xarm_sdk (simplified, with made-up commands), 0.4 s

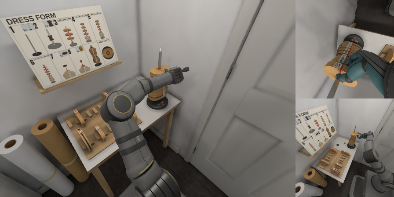R 424 -473 274, 80 -60 0, 3 4 -100, 18, tips 13 18 105, 13 60 106, 6 37 62. Base. Camera -2 99 717, 52 -52 -67, -71 -71 0
arm.set_servo_cartesian([424.2, -473.4, 274.4, -90.1, 2.5, -127.0])
arm.set_gripper_position(189)
arm.move_thumb(12.7, 17.7, 104.6)
arm.move_index(12.6, 59.7, 105.6)
arm.move_middle(5.6, 36.7, 61.7)
base.move(0.0, 0.0, 0.0)

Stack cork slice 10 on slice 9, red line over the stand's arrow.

arm.set_servo_cartesian([410.5, -471.2, 270.5, -90.1, 2.5, -126.6])
arm.set_gripper_position(186)
arm.move_thumb(12.7, 18.7, 104.6)
arm.move_index(12.6, 59.5, 105.6)
arm.move_middle(5.6, 36.8, 61.9)
base.move(0.1, -0.1, 0.0)
